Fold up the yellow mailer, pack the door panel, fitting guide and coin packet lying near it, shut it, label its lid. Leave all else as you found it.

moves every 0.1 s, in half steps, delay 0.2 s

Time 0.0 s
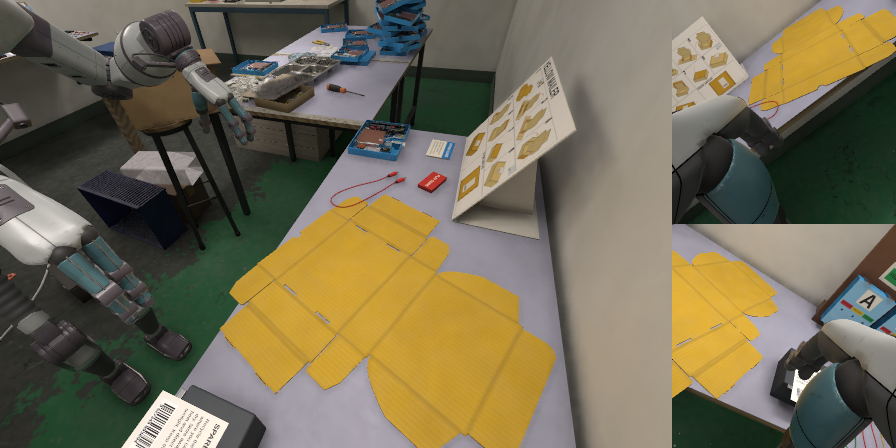C545 R417582308500600501589500455119t521486652i530630654m506630655e329544224 L420595437501600499411501546119t521513652i530370654m506370654e309580511

hold
R500510500e496544511 L500508500
R497528501501500503500e489618530 L497526501501500503500e499502510
R496550501e487674548 L497544501e497508516
R498554499e487684559 L499548502e495516515
R500550500e491672567 L502546501e495524509
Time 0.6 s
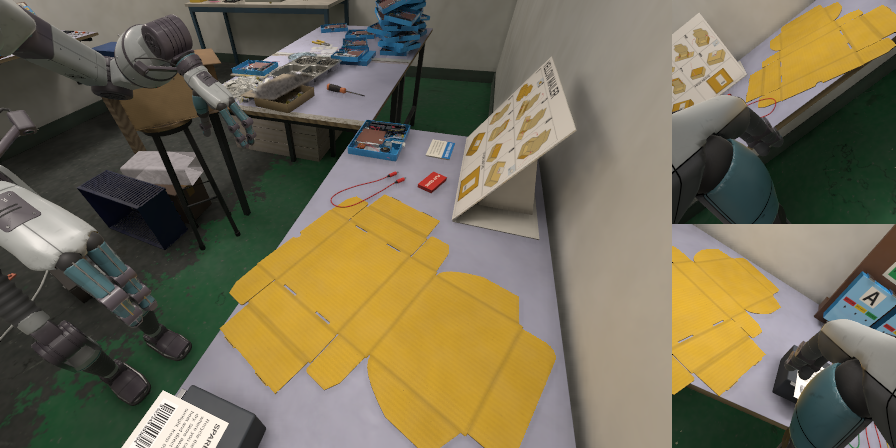C545 R416586309499600502589502455119t521486652i530630654m506630655e328554227 L419599437499600500411499546119t521513652i530370654m506370654e309581512

R500538500e498652571 L503538499499500497500e497524508
R500520500e506632572 L503524499e503520510
R501504498496502499500e506594566 L501506498e504508508
Re503544539
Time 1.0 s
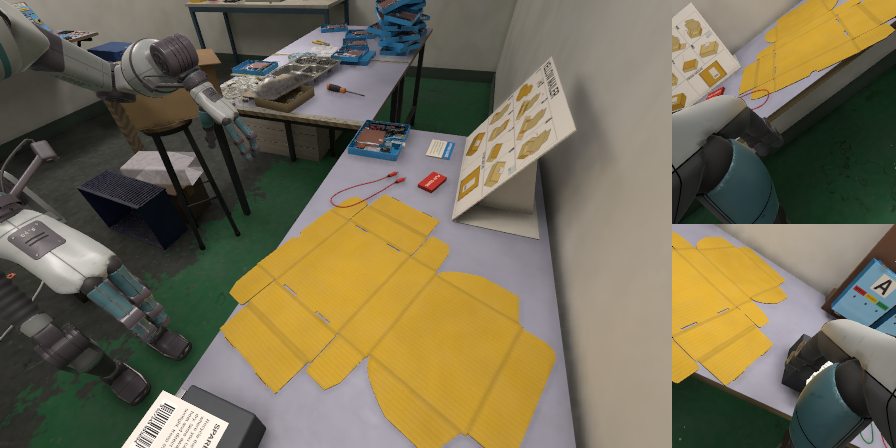C545 R416595309499600502589502455119t521486652i530630654m506630655e325590239 L420608437500600500411500546119t521513652i530370654m506370654e308585514

hold
L500504500
hold
hold
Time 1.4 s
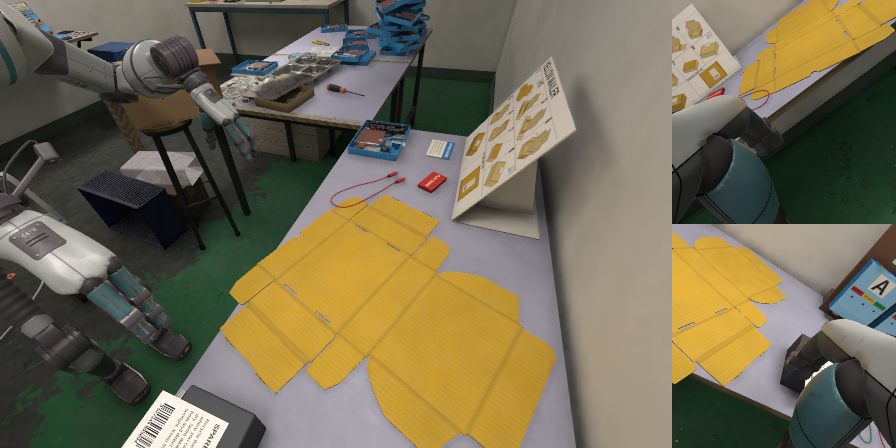C545 R417595308500600501589500455119t521486652i530630654m506630655e326602248 L420608437500600499411501546119t521513652i530370654m506370654e309586515

L501500498
L502500494498502499500
L503500491
L503502484498504499500
L505502479496504499500e517508493
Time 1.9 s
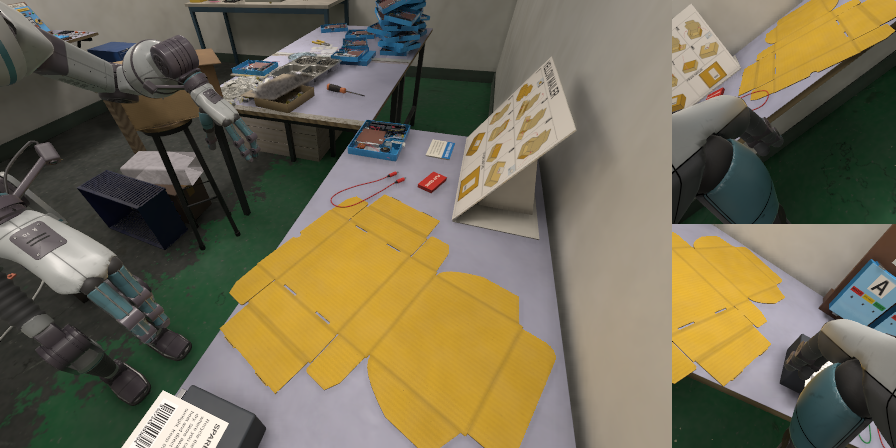C545 R417595308500600500589500454119t521486652i530630654m506630655e326602248 L420608436501600499412501547119t521513652i530370654m506370654e310586515

L507502473496506501500e522514493
L509500467494508500500e526516492
L509498463494508500500e528514493
L508498458494508500500e531514492
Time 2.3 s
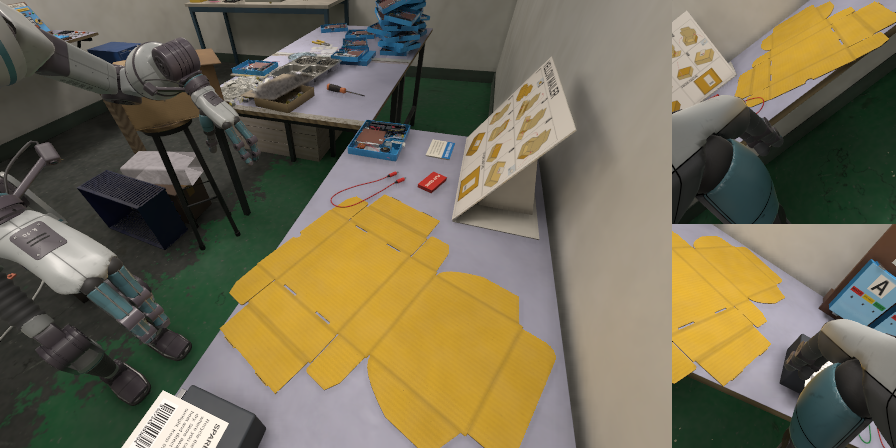C545 R417595308500600500589500455119t521486652i530630654m506630655e326602248 L421608432501600497413502549119t521513652i530370654m506370654e313588515

L510498453494510500500e538514490
L512498449492512499500e540516489
R500500500 L512496447492514499500e542516489
L511494445492514499500e546516489
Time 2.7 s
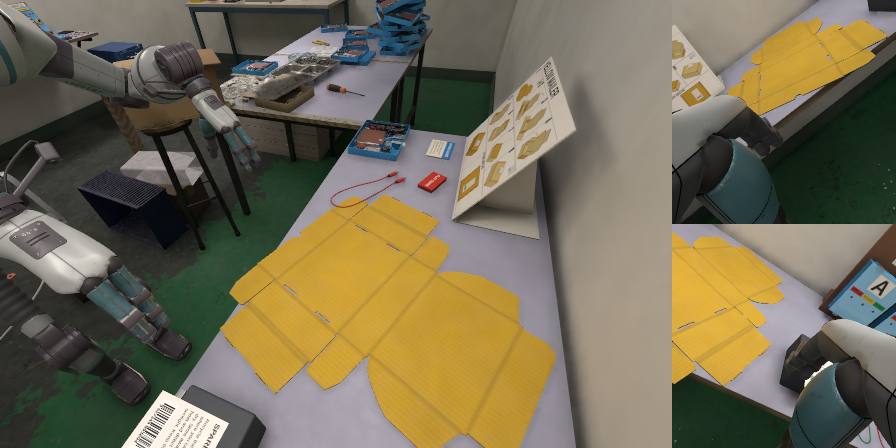C545 R417595308500600500589500455119t521486652i530630654m506630655e326602248 L424608422500600492417505555119t521513652i530370654m506370654e322591513

L511492440492514499500e550514486
L509492438492516499500e552512485
L508490435492516499500e555510483
L508490435492516499500e557510484
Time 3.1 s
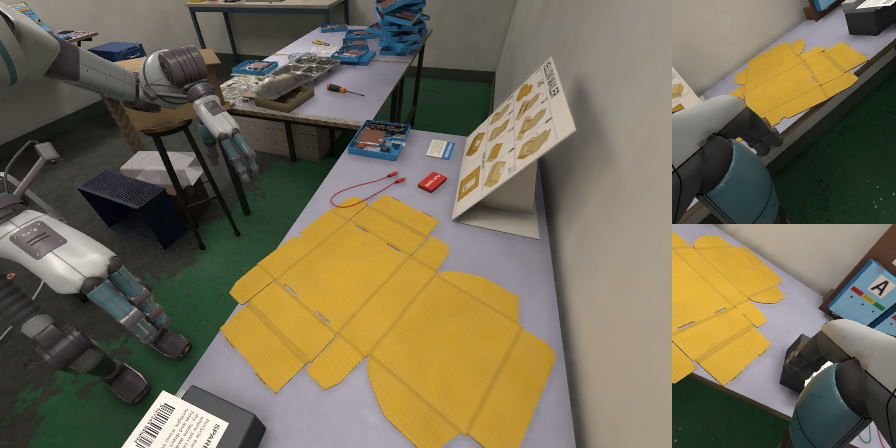C545 R417595308500600500589500455119t521486652i530630654m506630655e326602248 L426606410500599487423509563119t521513652i530370654m506370654e333594510

L508488435492516497500e559508483
L506488434492518497500e559504483
L504486434494518498500e562500482
L504484436494518498500e564498482
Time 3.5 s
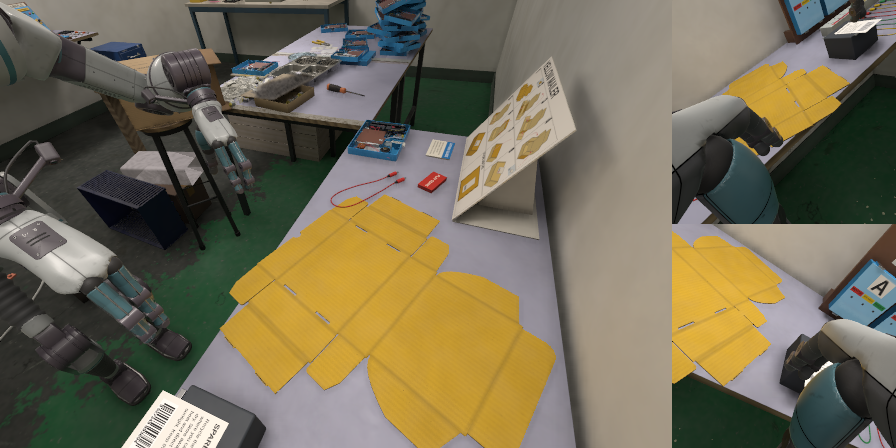C545 R417595308500600500589500454119t521486652i530630654m506630655e326602248 L428604398499599483430512571119t521513652i530370654m506370654e343595508

L503484437494518498500
L502484441494518498500
L501482443496518499500
L500484445499518497500e563480484
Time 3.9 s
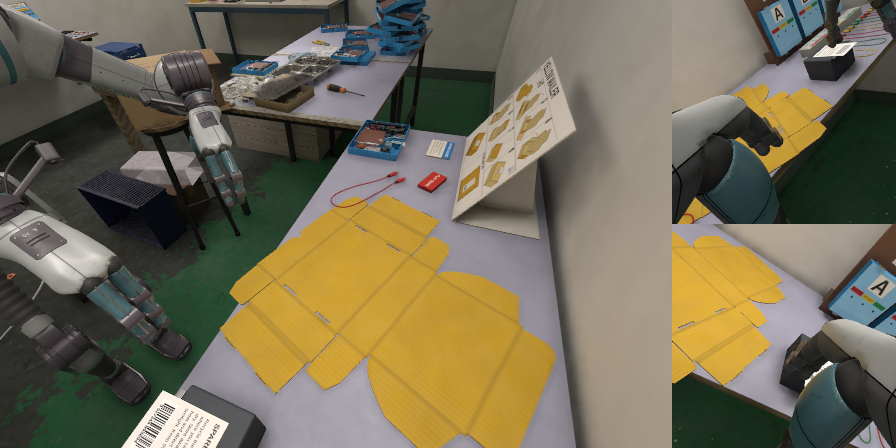C545 R417595308500600500589500454119t521486652i530630654m506630655e326602248 L429601383498598480442515580119t521513652i530370654m506370654e360594504

L499484449499518497500e562474486
L500486453499518497500e558474487
L500488458499516497500e556474486
L501486460501514498500e555470488
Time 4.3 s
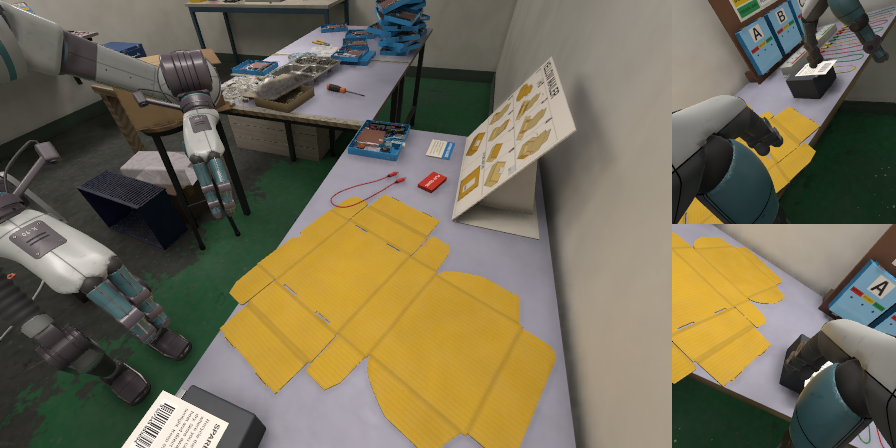C545 R417595308500600500589500454119t521486652i530630654m506630655e326602248 L429598373498598480452517586119t521514652i530370654m506370654e371590501

L500488464501514498500e553466489
L501488468503514499500e550464490
L502492475503512499500e545462493
L505490479503512497500e541460493
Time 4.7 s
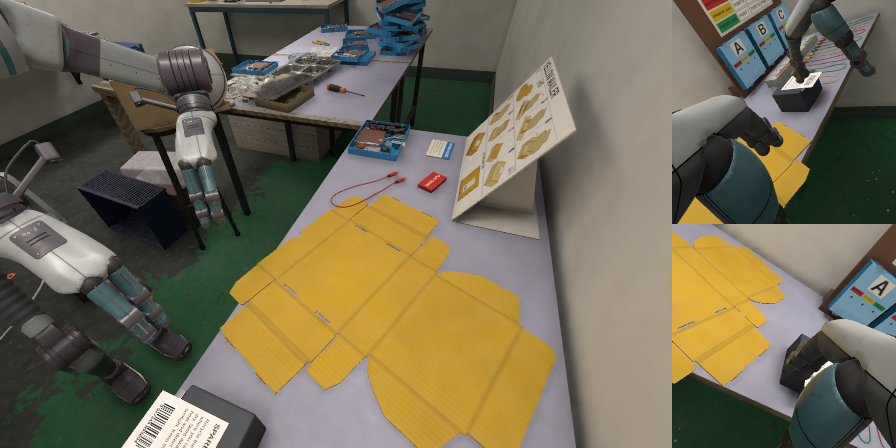C545 R417595308500600500589500454119t521486652i530630654m506630655e326602248 L429595364497598481462516591119t521514652i530370654m506370654e383584499

L504492482503510497500e537458496
L505492487505510498500e537456498
L507496492504508499500e532458499
L509494493504506499500e530456500
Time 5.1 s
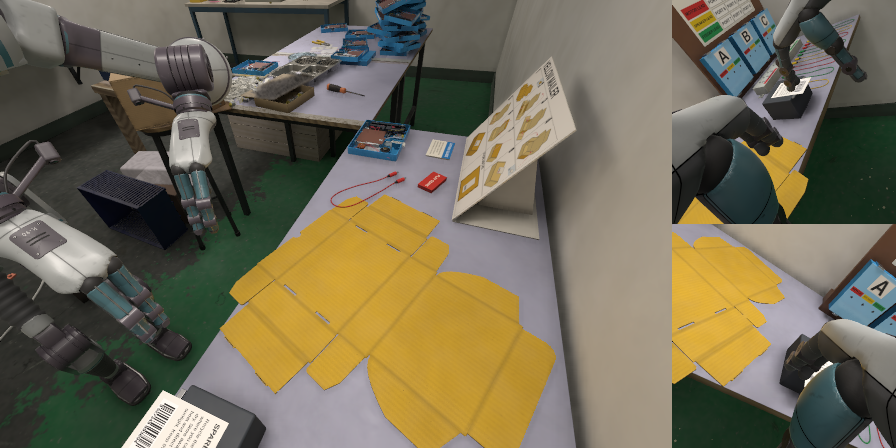C545 R417595308500600500589500454119t521486652i530630654m506630655e326602248 L430593360497599485470514594119t521514652i530370654m506370654e392575497

L510494497505506498500e525456500
L511494500505506498500e523458502
L512496502505504498500e520460503
L513498505504502499500e516462503
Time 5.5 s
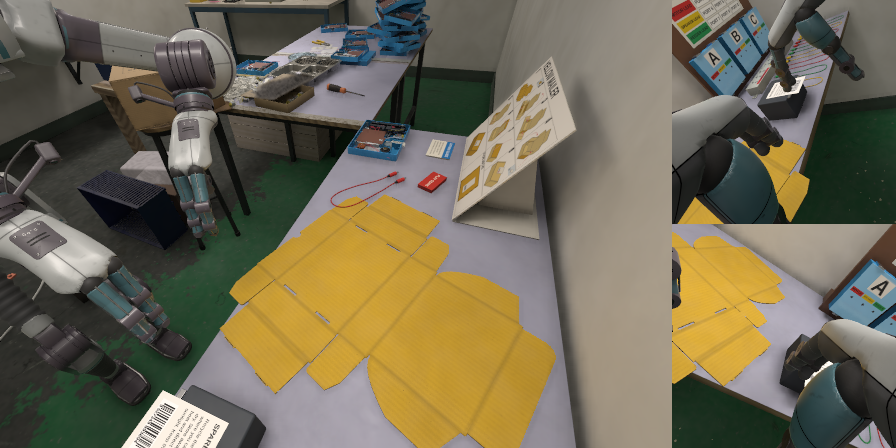C545 R417595308500600500589500455119t521486652i530630654m506630655e326602248 L432593359498599489475510596119t521514652i530370654m506370654e399566497

L513496507504502499500e513460505
L512496508504502499500e511462504
L512498508504502499500e511466506
L514498509504500499500e509468505
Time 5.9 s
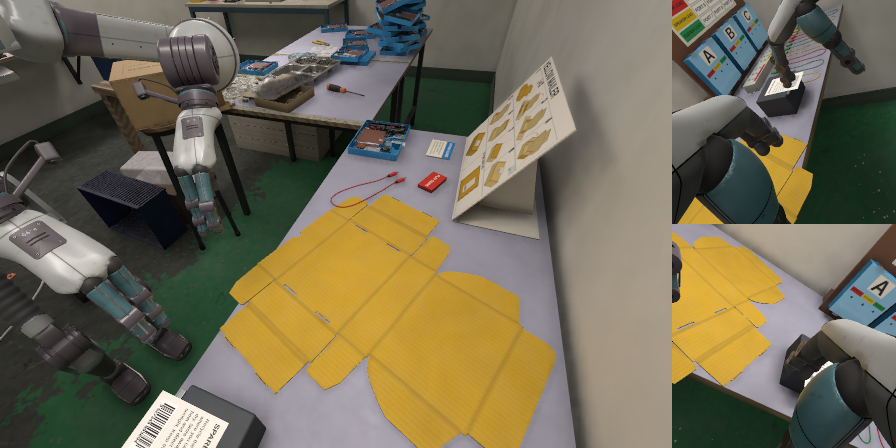C545 R417595308500600500589500455119t521486652i530630654m506630655e326602248 L434592360499600493478506597119t521513652i530370654m506370654e402558497

L513496511504500499500e506470506
L511496510503500499500e504470506
L511498510503500499500e502476505
L511498510503500499500e501482504
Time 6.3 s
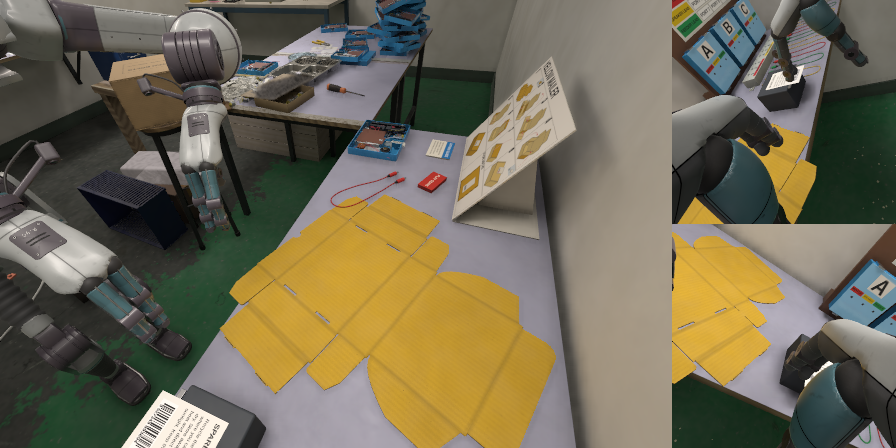C545 R417595308500600500589500455119t521486652i530630654m506630655e326602248 L437591362499600497479503598119t521514652i530370654m506370654e404550499

L509498510503500499500e501482504
L507498509e501482504
L508498507502498501500e501486503
L506498506e501488503
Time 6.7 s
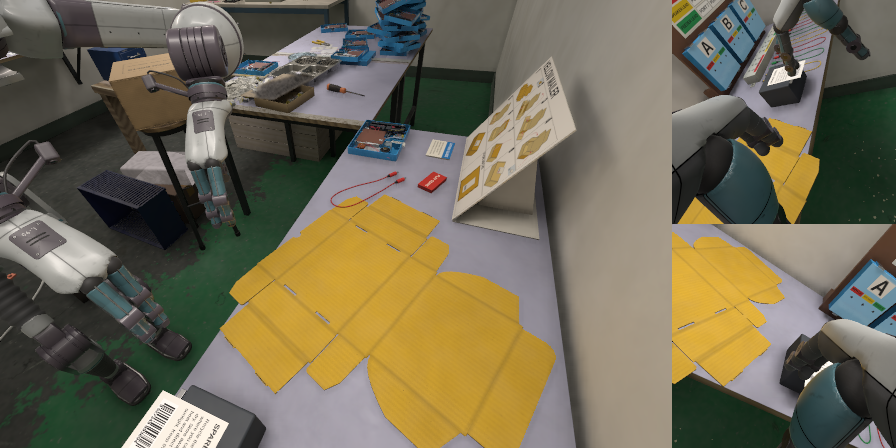C545 R417595308500600500589500455119t521486652i530630654m506630655e326602248 L439591364500600498479502598119t521514652i530370654m506370654e405547500

L504500506503500499500e501490503
L504500506e499494502
Le500496500
hold
